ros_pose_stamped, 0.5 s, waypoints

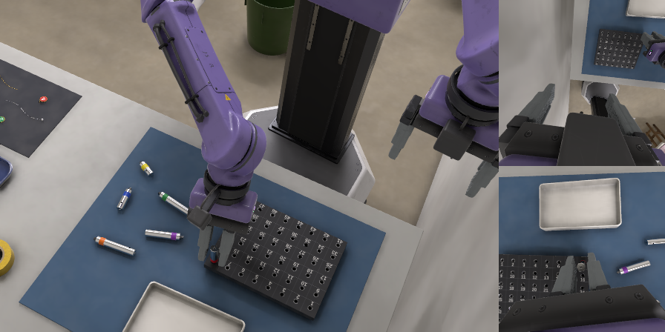R 629 104 53, 41 11 -91, 27 -96 1, 23. L 479 338 319, 0 0 -100, 0 -100 0, 94. Camera 954 305 912, -49 -23 -84, -51 86 6
right_pose: {position: {x: 0.6294, y: 0.1035, z: 0.0532}, orientation: {x: -0.967, y: -0.133, z: -0.214, w: 0.025}}
right_gripper: {position: 0.0230}
left_pose: {position: {x: 0.4795, y: 0.3381, z: 0.3186}, orientation: {x: 1.000, y: 0.000, z: 0.000, w: 0.000}}
left_gripper: {position: 0.0940}

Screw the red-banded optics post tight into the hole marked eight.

right_pose: {position: {x: 0.6289, y: 0.1043, z: 0.0539}, orientation: {x: -0.777, y: -0.592, z: -0.172, w: 0.131}}
left_pose: {position: {x: 0.4794, y: 0.3383, z: 0.3185}, orientation: {x: 1.000, y: 0.000, z: 0.000, w: 0.000}}
